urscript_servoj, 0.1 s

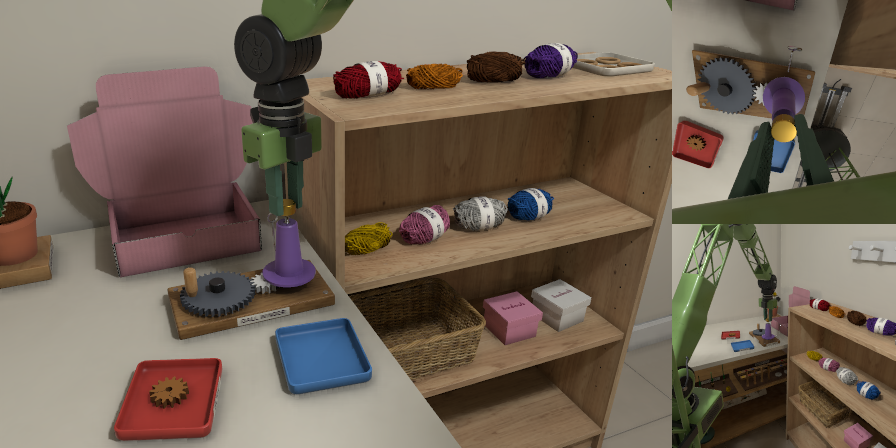R joints 13 31 110 0 39 -169, 767 -159 146, 0 0 -100, -41 -91 0, 27. Torso joints 570. Base. Camera 408 573 531, 32 -84 -45, -94 -35 -1
servoj([0.2221, 0.5466, 1.9121, 0.0011, 0.6832, -2.9472])
rq_move(189)
set_torso([0.570])
set_base([0.000, 0.000, 0.0000])

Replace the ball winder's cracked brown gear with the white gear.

servoj([0.2222, 0.5496, 1.9144, 0.0015, 0.6781, -2.9471])
rq_move(255)
set_base([0.000, 0.000, -0.0002])
